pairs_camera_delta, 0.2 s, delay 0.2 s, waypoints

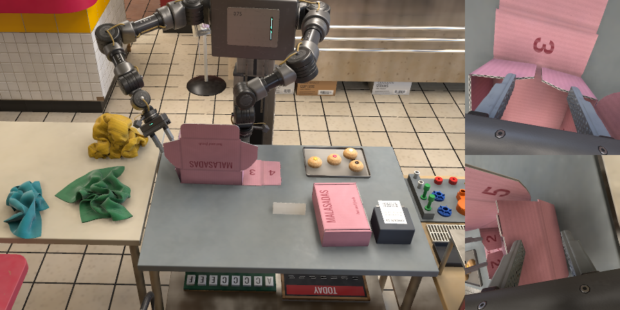R -254 -34 1954, 50 86 11, -82 43 38, 49. L 42 11 1971, 0 79 62, -5 62 -78, 68. Camera 2092, 0 -78 -62

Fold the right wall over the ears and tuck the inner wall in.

R: position x=+65 y=+21 z=+12 rotation rx=+0.0 ry=-0.1 rz=+0.4 grip=+15 | L: position x=+1 y=+5 z=+4 rotation rx=+0.6 ry=+0.3 rz=+0.1 grip=+1
